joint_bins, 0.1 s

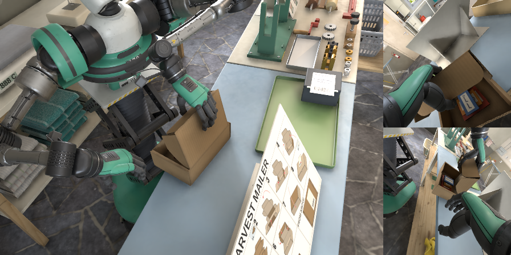R joints 50 66 -26 102 -72 93 122, 443 -284 124, -1 0 -100, 3 100 0, 50, tips 15 15 124, 21 80 125, 4 80 125, -13 80 122, -27 81 109. L joints 117 21 -97 114 67 -90 102, 457 -29 154, 4 0 -100, -99 -14 -4, 58, tips 15 -11 124, 21 -84 125, 4 -84 125, -13 -83 122, -28 -80 109. Torso joints 224. Base. Camera 938 -422 784, -54 42 -73, 68 72 -9

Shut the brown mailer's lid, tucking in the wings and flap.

128 128 128 128 128 128 128 119 128 131 128 128 125 128 128 125 128 128 125 128 128 125 128 129 128 130 126 130 127 124 161 128 129 127 128 128 128 128 127 128 128 127 128 128 127 128 128 128 128 128
